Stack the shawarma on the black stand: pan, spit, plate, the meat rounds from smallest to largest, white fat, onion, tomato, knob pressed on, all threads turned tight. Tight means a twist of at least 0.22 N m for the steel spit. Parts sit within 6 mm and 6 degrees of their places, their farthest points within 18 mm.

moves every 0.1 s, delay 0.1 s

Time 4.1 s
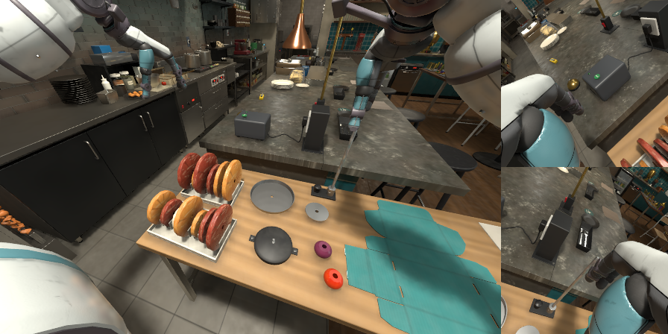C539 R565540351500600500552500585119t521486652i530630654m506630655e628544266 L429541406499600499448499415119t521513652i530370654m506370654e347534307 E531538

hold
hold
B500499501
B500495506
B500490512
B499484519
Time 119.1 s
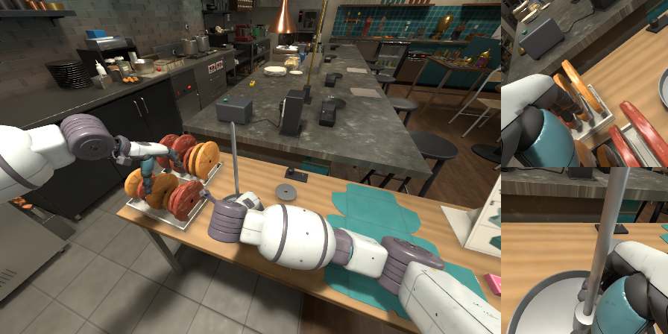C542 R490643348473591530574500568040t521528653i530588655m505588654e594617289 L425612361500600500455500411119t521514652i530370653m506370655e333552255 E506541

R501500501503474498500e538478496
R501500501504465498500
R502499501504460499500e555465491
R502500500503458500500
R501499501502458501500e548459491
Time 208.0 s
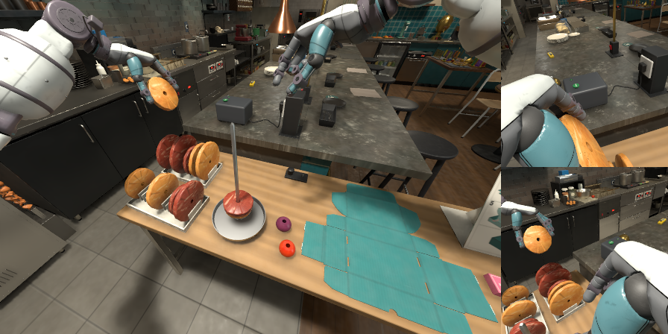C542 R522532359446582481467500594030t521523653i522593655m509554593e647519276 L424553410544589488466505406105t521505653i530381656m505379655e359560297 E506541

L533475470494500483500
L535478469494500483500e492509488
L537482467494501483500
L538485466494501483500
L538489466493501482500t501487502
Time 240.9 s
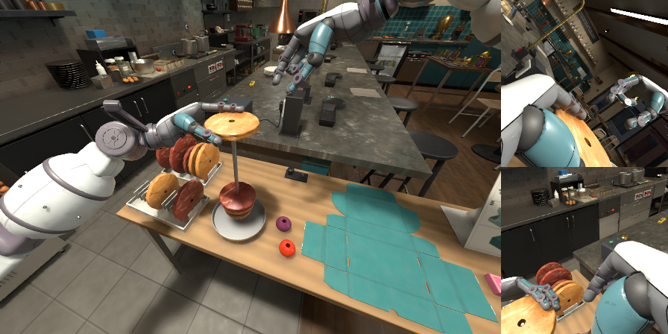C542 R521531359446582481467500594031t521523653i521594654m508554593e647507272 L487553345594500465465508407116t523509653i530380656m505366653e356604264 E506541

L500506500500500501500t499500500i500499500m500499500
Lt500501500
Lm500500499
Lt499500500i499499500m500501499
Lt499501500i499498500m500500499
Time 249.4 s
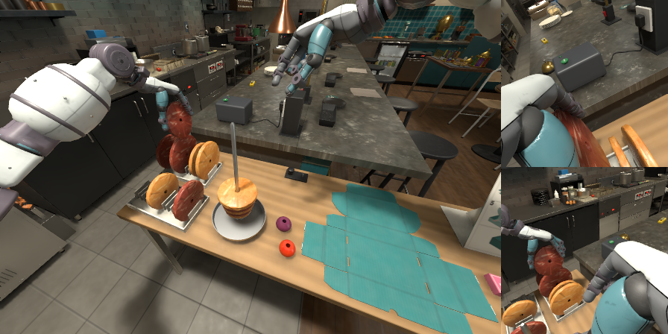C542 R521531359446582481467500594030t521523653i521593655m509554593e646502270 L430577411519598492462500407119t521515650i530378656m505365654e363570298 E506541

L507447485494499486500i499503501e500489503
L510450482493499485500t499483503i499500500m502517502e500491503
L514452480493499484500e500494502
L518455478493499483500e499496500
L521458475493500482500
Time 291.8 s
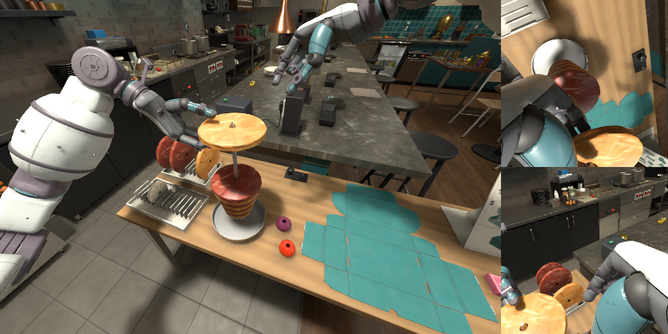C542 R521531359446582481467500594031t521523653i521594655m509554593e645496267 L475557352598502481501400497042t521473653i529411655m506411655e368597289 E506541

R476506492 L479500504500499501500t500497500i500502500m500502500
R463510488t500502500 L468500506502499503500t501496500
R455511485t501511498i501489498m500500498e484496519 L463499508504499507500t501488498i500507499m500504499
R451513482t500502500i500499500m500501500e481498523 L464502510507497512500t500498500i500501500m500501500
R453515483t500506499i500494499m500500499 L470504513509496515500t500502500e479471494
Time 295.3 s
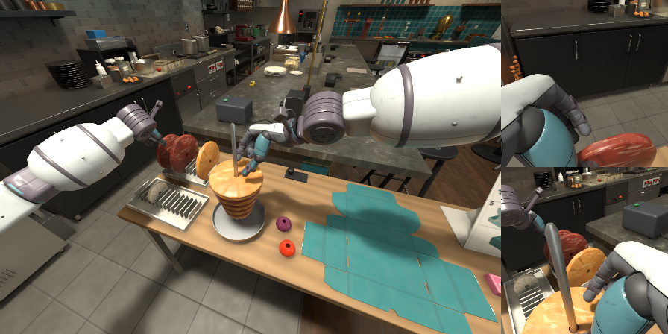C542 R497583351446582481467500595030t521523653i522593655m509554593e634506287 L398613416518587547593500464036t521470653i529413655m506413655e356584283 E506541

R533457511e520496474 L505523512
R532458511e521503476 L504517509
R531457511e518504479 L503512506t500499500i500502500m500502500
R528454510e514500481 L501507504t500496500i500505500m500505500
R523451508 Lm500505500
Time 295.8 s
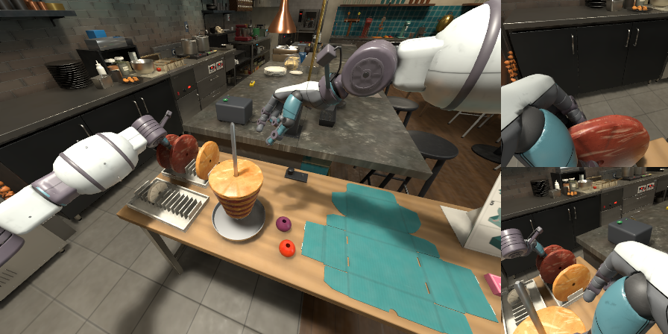C542 R514560356446582481467500595030t521523653i522593655m509554593e644502273 L400623422518587547593500464035t521470653i529414655m506414655e361589286 E506541

R515449506 Lt500497500i500505500m500505500
R509450504e500489493 Lt500497500i500505500m500505500
R504459502e497486495 Lt500497500i500505500m500505500
R501470500 L500501500t500497500i500505500m500505500
R500484500 Lt500497500i500505500m500506500
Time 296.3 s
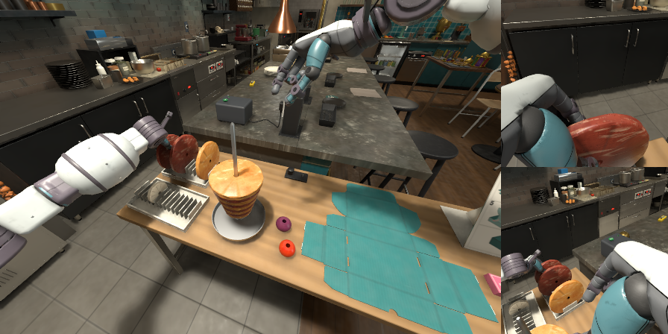C542 R521535359446582481467500595030t521523653i522593655m509554593e646498268 L400624423518586547593500464022t522465653i529422655m506422655e361589286 E506541

Lt500497500i500505500m500506500
Lt499496501i500506500m500506500
Lt500496499i500503499m500502499
L501499500t501485495i500509496m500505497
L501490500t503475490i500515493m501508495
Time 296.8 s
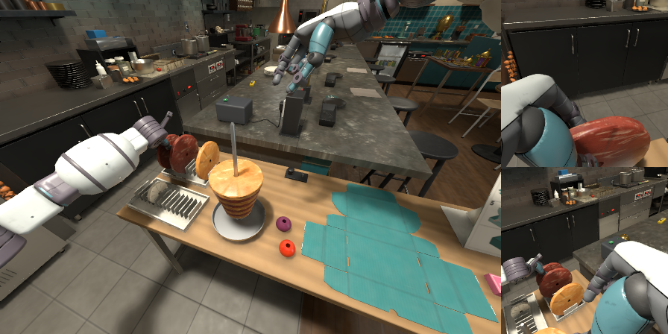C542 R521531359446582481467500594030t521523653i522593655m509554593e645497268 L400623422518586547593500464014t522463654i529428655m506427656e361589286 E506541

L500478500t503472490i500517493m501510495
L500463500i500518493m501511495e497485505
L499454499500500499500e496482506
L495445497501499497500e493480504
L491443494501499494500e491481500
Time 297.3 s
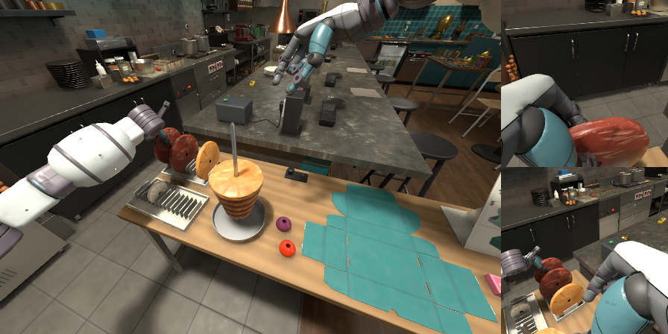C542 R521531359446582481467500594030t521523653i522593655m509554593e645497268 L400609422518587547594500465011t522460653i531429654m507428654e360583288 E506541

L487442492502499490500e487481495
L485443489503499486500e485482490
L488445485503499484500e484484488
L491443482503499483500e485483488
L498446479502500482500e487486489
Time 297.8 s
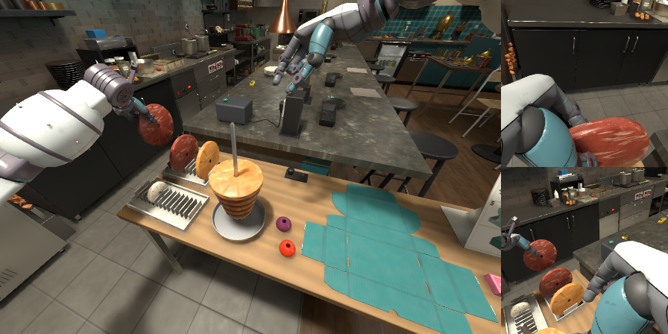C542 R521531359446582481467500594030t521523653i522593655m509554593e646497268 L395579417535579551592481466011t522460653i531429654m507428654e353574284 E506541

L503446478502500481500e489487490
L509449477501501480500e491490491
R500500500 L513451475501503481500
L519454473500504481500
L524458472499504481500t504472490i498517493m500510496
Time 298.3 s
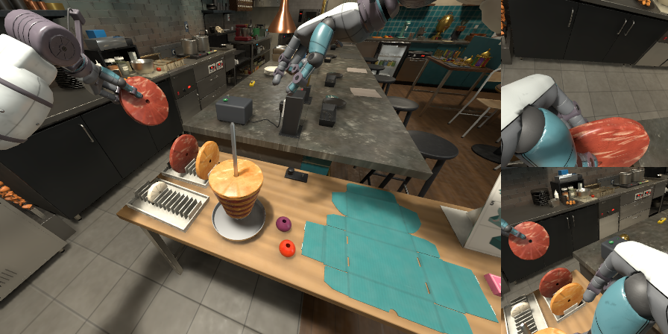C542 R521531359446582481467500594030t521523653i522593655m509554593e645497268 L399555407557564552582455465011t522460653i531429654m507428654e349570280 E506541

L529462472498505481500
L533466471498505482500
L537470470497506483500e502503502
L540474470496507483500e504503505
L542479470495507483500
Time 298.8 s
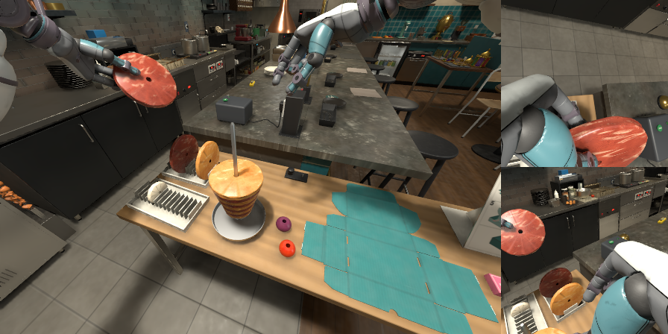C542 R521531359446582481467500594030t521523653i522593655m509554593e645497268 L415536391577544545562431461011t522460653i529429654m506428654e349569280 E506541

L544484470494507483500
L546489470493508484500
L547493470492508485500
L548498470491508485500
L549503470491508485500
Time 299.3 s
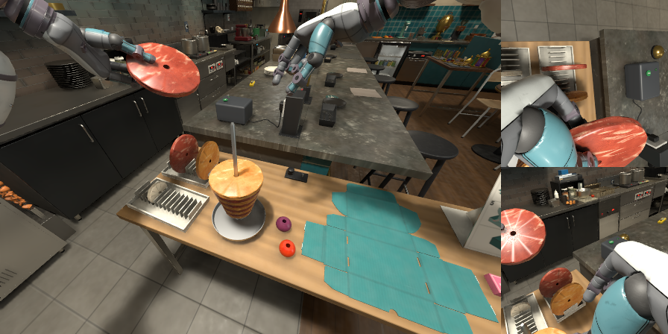C542 R521531359446582481467500594030t521523653i522593655m509554593e645497268 L438527375592525532536414464011t522460653i529429654m506428654e353574285 E506541

L549508470490509485500
L548513471488508486500
L546519471487508487500
L544525472487508487500
L541529473487507487500
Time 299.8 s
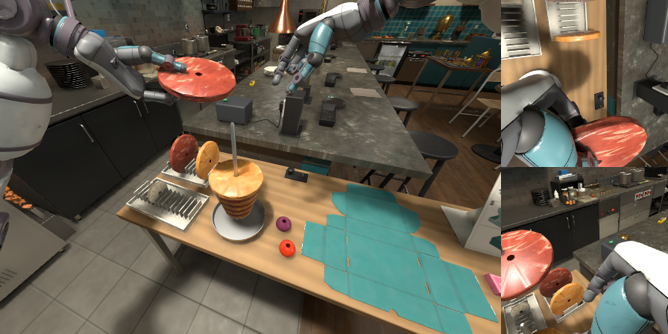C542 R521531359446582481467500594030t521523653i522593655m509554593e645497268 L462531358598506517510403479011t522460653i529429654m506428654e360585288 E506541

L536531475487506488500
L527527480490505491500e514532491
L518520487493504494500
L509511494496502496500
hold
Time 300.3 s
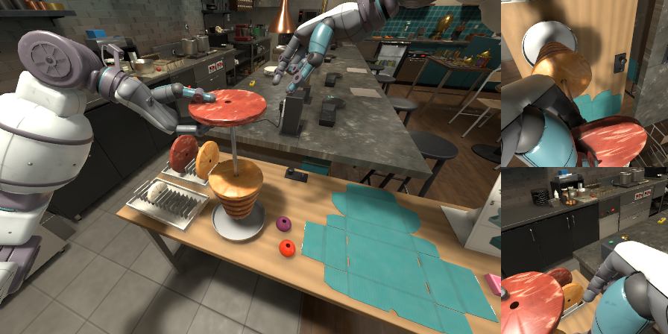C542 R521531359446582481467500594030t521523653i522593655m509554593e645497268 L478544347599492508492400498011t522460653i529429654m506428654e367600284 E506541

L501500499
hold
L500501499
L500506499501500500500
L501512498502500501500
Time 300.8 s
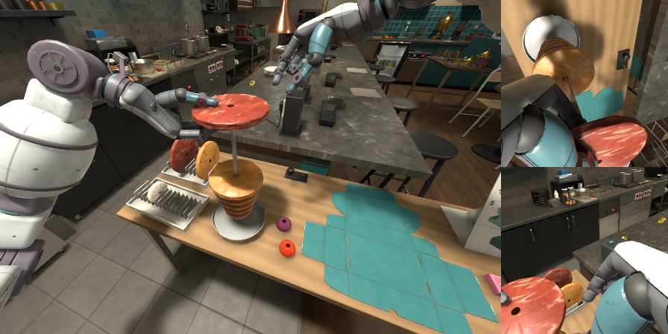C542 R521531359446582481467500594030t521523653i522593655m509554593e645497268 L479545346599491507491400499011t522460653i529429654m506428654e367602283 E506541

L501513497
L501511498
L500508499500500501500
L500506499500500503500
L500504499500500507500
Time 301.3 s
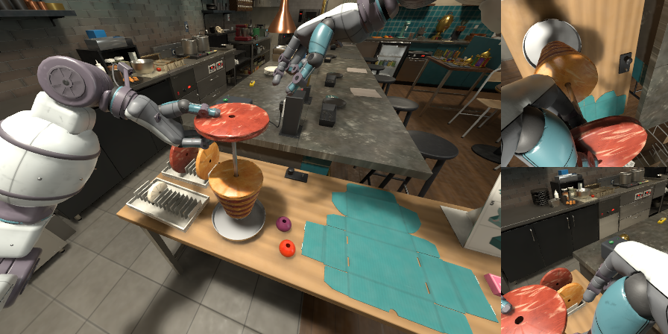C542 R521531359446582481467500594030t521523653i522593655m509554593e645497268 L480551345599492507493400498011t522460653i529429654m506428654e366604280 E506541

L501504500500500511500
L501504500499500511500
L501506500499500508500
L501508500
L501509500500500502500t502479493i500513495m500507497
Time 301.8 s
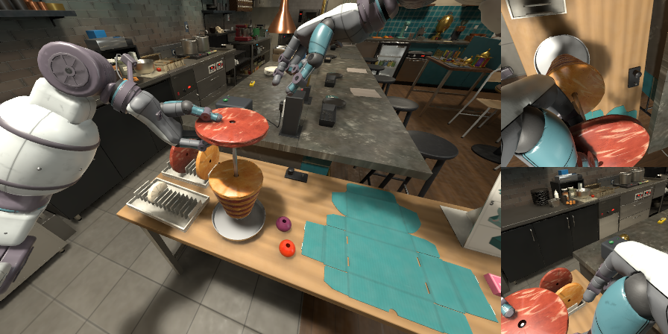C542 R521531359446582481467500594030t521523653i522593655m509554593e645497268 L479554345599508507508400498011t522460653i529429654m506429654e364597284 E506541

L501507500t501493498i500505498m500502499
Lt500501500i500499500m500499500
L501501500
Li500499500m500499500
Lt500500499m500499500
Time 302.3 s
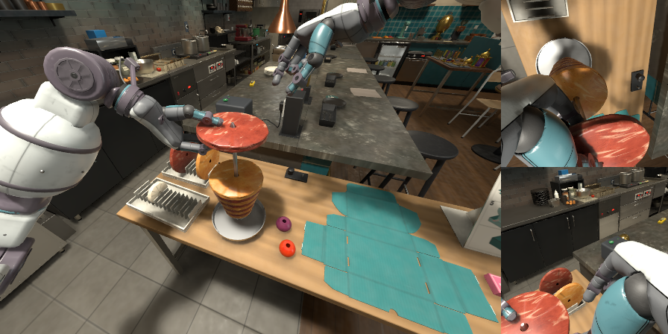C542 R521531359446582481467500594030t521523653i522593655m509554593e645497268 L479557345599509507509400498015t522463653i529427654m506427655e364597284 E506541

Lt500502500i500497500m500497500
Lt500506500i500492500m500492500
Lt499510500i500489500m500489500
Lt499510500i500488500m500488500
Lm500492500
Lt500501500
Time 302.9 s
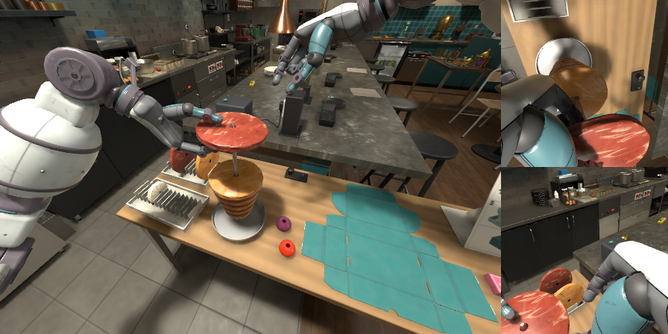C542 R521531359446582481467500594030t521523653i522593655m509554593e645497268 L480557345599509507509400498036t521472653i529415654m506415655e364597284 E506541

R498500499t500502500i500498500 L498500500m500498500
R488503496t500501500 L490500499
R474507491t500508499i501492499m500500499 L478500498e489500486
R460510486t500501500i500498500m500501500e486493515 L462500497
R451511483t500501500i500498500e482493520 L451500497501500501500t500499500i500501500m500502499
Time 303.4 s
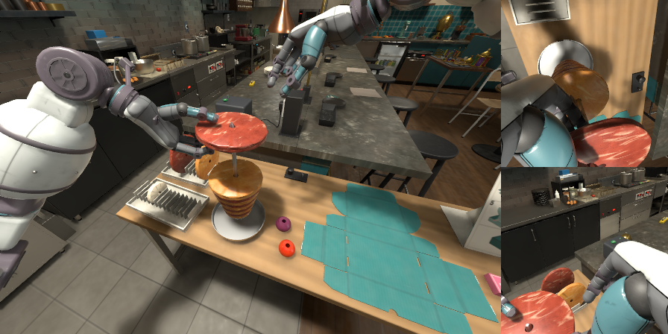C542 R516533357446582481467500594026t522526653i522590655m509554592e643496269 L475557345599509507509400498042t521473653i529411654m506411655e361597281 E506541

R448514482t501510498i502489498m500500498e477487521 L450501499504500506500t500496500i500504500m500506499
R451517483t500500501i500499500m500500501 L457502502508499512500m500505500
R466523487t500503500i500497500m500500501 L465506508509498517500t500496500i500504500m500504500
R482528493t499496501i499506501 L472512515509497518500t500501500i501500500m500499500
R495528498e495503507 L479519522509497518500t500494499i500504499m500502499
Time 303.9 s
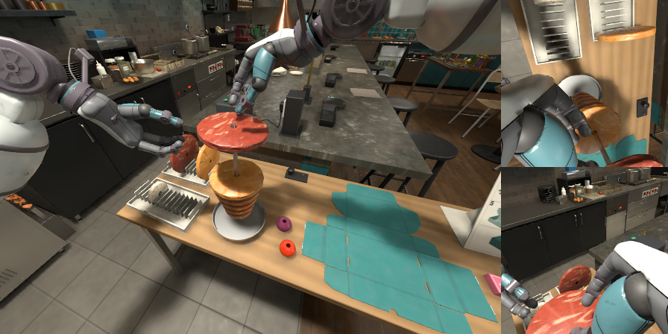C541 R492542349446582481467500594019t522530653i523585654m509555593e632490281 L451559347596526511527404488032t521469653i529416654m506416654e348587268 E506541

R499525500e499504504 L485523527510497518500t500500501i500501500m500501500
R500529500e499506505 L490527530510497518500t500499500m500500501
R500537500e499511508 L494530531510497518500t501489498i500507499m500503500
R501544500e498511509 L497533531511498517500t500499500i500500501m500500501
R501547501t499498500 L500534531512498517500i500498501
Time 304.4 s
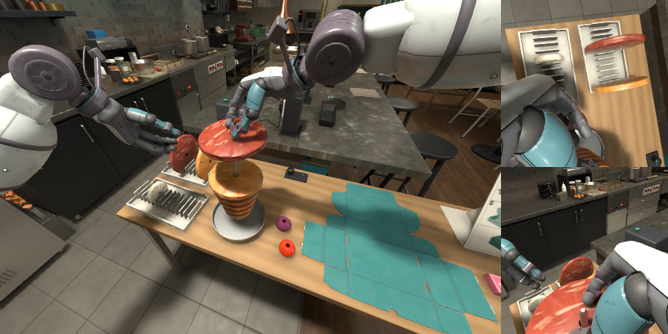C541 R491556348446582481467500594022t522529653i523588655m509555593e631493283 L444572360585549520553419476027t522465653i530419654m506417654e348584271 E506541

R501549500 L502534530512498517500m500499500
R501548500t498498500e499522513 L503533528512498517500i500499500
R502541501t497498500i499501500e499520511 L504533526513498516500
R501533501t497496500i499503500e500519509 L504532524513499516500t500501500
R501524500t497495500i498504500e500517507 L504531521513499516500
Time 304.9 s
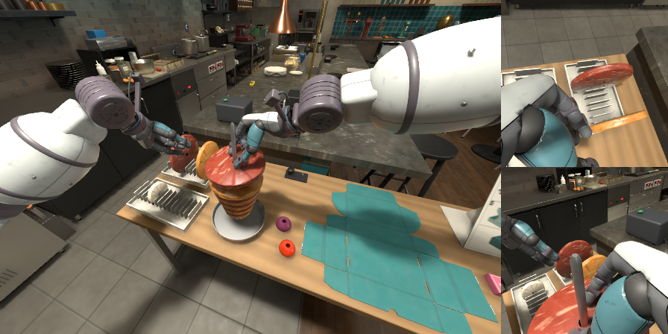C542 R491578348446582481467500594023t523528653i523588655m509555593e630502289 L443590375567566533574444462029t521467653i530417655m506417654e352588275 E506541

R501517500e500513505 L504529520513499516500
Ri499503500e500505502 L505527518513498516500
R500503500 L506525515513498516500
L506519511511498513500
L505512508508499509500
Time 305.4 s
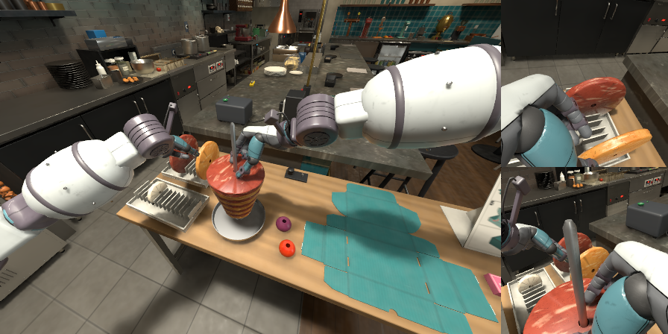C542 R491586348446582481467500594029t520524653i522592655m509555593e630507291 L444605386545573551586480454029t521467653i530417655m506417654e358595278 E506541

Rt500501500 L504506505504499505500
Rt501507499i500495499m500500498
Rt501511499i501490499m500499496
Rt502513498i502487498
R501499501t500494501i499505501m500500502 L500502501
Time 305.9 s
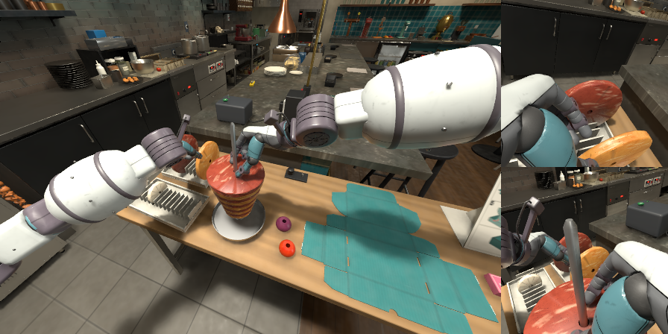C542 R491586348446582481467500594021t521530653i522587654m509554591e630507291 L444608388539573555588487454029t521467653i530417655m506417654e360596279 E506541

R507491503t500489501i499510501m500500503 L502509506
R514480505 L504516513
R522469508m500500501 L507522518
R528463510 L509524520
R531460511e519491474 L508523518e512509506
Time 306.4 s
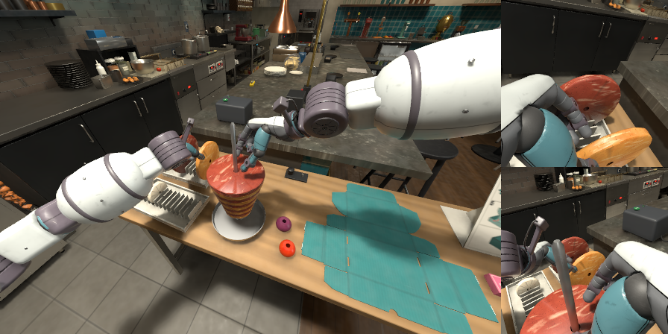C542 R498576351446582481467500595030t522523653i522593654m509554592e635501283 L446615394539574555588487454029t521467653i530417655m506417654e365601281 E506541

R531460511e520498476 L506520516e509506506
R531459511e519503478 L504514512
R530460510e518506480 L503510508t500499500i500503500m500502500
R527457510e514503483 L502504504t500495500i500506500m500505500
R524456508e509499486 L501503502i500506500
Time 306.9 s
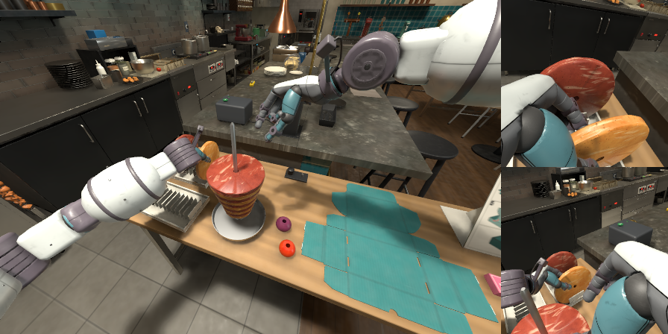C542 R514555356446582481467500595030t522523653i522593654m509554593e644501272 L449623401539573555588487454028t521467653i530419655m506418654e368603283 E506541

R519453507e505494489 Lt500496500i500507500m500505500
R513454505e502492492 Lt500496500i500507500m500505500
R506462503e499490495 Lt500496500i500501499m500505500
R502474501 Lt500501500i500499499m500505500
R500486501 Lt500495499i500507498m500501499
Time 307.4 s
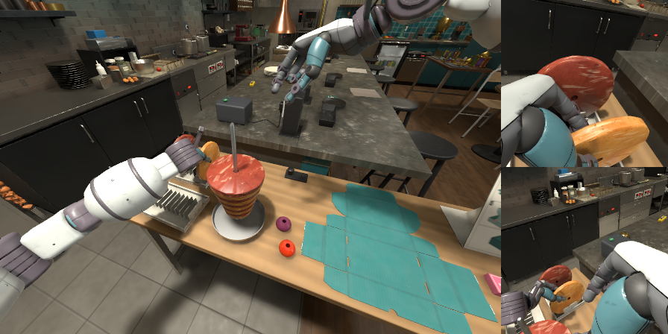C542 R521535359446582481467500595030t522523653i522593654m509554593e646498268 L449623401539573555588487454016t521462653i530426655m506425655e369604284 E506541

R500495500 Lt501484495i500514496m500505497
Lt503473491i499520494m500508496
Lt503471489i499520493m500509496
R500501500
Li500520492
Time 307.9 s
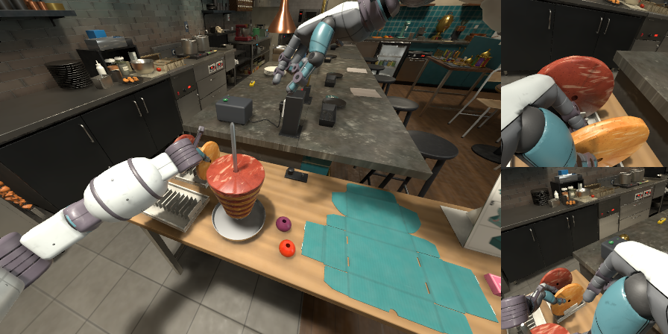C542 R522531359446582481467500594030t522523653i522593654m509554593e645497268 L449623401539573556588487455012t521460653i529428655m505427654e369604283 E506541

L500495500
L500486500
L500476500
L500470499
L501468499501499502500
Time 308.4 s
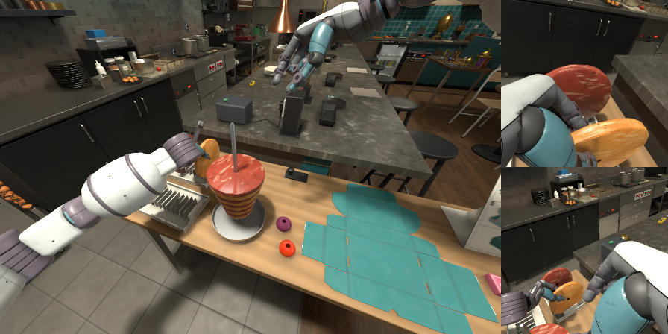C542 R521531359446582481467500594030t522523653i522593654m509554593e645497267 L449617401539574555588487455012t521460653i530428655m505427654e369602284 E506541

L502464498503495505500e507490516
L503462498503493506500e511489520
L503460499503493506500e513489522
L502459501502495501500e510490518
L501459502500499491500e503491509
